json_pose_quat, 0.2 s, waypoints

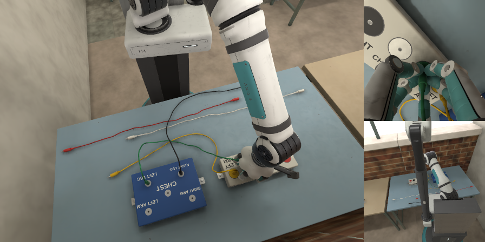R 608 281 876, 0 0 -100, 7 -100 0, 9, tips 0 -15 143, 12 -2 145, 6 9 141, -7 9 142, -13 -3 145. Base. Camera 731 74 1522, -46 0 -89, 9 99 -5
{"arm": {"position": [0.608, 0.281, 0.876], "rotation": [0.002, -0.999, -0.036, 0.002], "gripper": 0.009, "thumb": [0.000, -0.015, 0.143], "index": [0.012, -0.002, 0.145], "middle": [0.006, 0.009, 0.141], "ring": [-0.007, 0.009, 0.142], "little": [-0.013, -0.003, 0.145]}, "base": [0.000, 0.000, 0.000]}

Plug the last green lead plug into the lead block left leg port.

{"arm": {"position": [0.608, 0.281, 0.875], "rotation": [0.001, -0.999, -0.036, 0.002], "gripper": 0.030, "thumb": [0.000, -0.024, 0.147], "index": [0.024, -0.008, 0.147], "middle": [0.013, 0.018, 0.147], "ring": [-0.013, 0.018, 0.146], "little": [-0.023, -0.008, 0.146]}}
